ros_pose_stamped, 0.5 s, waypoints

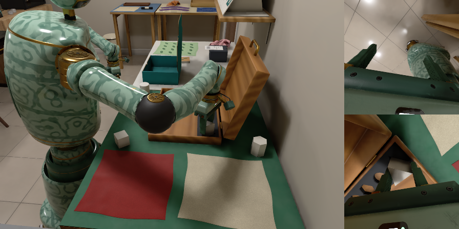R 496 -370 834, -1 0 -100, -87 -50 1, 42. L 310 363 714, 0 -1 -100, 0 -100 1, 110. Base. Camera 110 -955 1360, 32 76 -56, 92 -40 -1
right_pose: {position: {x: 0.4956, y: -0.3695, z: 0.8338}, orientation: {x: 0.866, y: -0.501, z: -0.004, w: 0.004}}
right_gripper: {position: 0.0425}
left_pose: {position: {x: 0.3098, y: 0.3630, z: 0.7141}, orientation: {x: 1.000, y: 0.000, z: -0.002, w: 0.003}}
left_gripper: {position: 0.1100}
base: {forward: 0.0000, left: 0.0000, turn_left: 0.000}

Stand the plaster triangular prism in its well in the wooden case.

right_pose: {position: {x: 0.4956, y: -0.3690, z: 0.8286}, orientation: {x: 0.866, y: -0.500, z: -0.004, w: 0.004}}
right_gripper: {position: 0.0525}
left_pose: {position: {x: 0.3098, y: 0.3628, z: 0.7142}, orientation: {x: 1.000, y: 0.000, z: -0.002, w: 0.002}}
base: {forward: 0.0000, left: -0.0002, turn_left: 0.000}
